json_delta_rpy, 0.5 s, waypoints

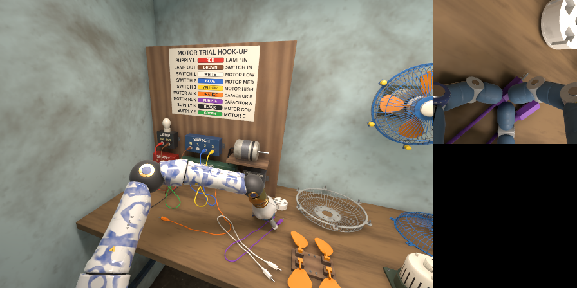R 611 -281 7, 49 -26 -83, -1 -96 29, 9, tips 0 -12 133, 11 6 133, -10 8 133. Base. Camera -65 -306 547, 88 35 -33, 37 -93 2

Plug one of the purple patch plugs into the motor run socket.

{"arm": {"position": {"x": 0.7, "y": -0.9, "z": -2.5}, "rotation": {"roll": 0.0, "pitch": -0.1, "yaw": 0.0}, "grip": 0.00, "thumb": {"thumb_x": 0.0, "thumb_y": 5.1, "thumb_z": -4.0}, "index": {"index_x": -7.4, "index_y": -4.5, "index_z": -4.8}, "middle": {"middle_x": 6.4, "middle_y": -5.4, "middle_z": -4.6}}, "base": {"forward": 0.2, "left": 0.0, "turn_left": 0.0}}
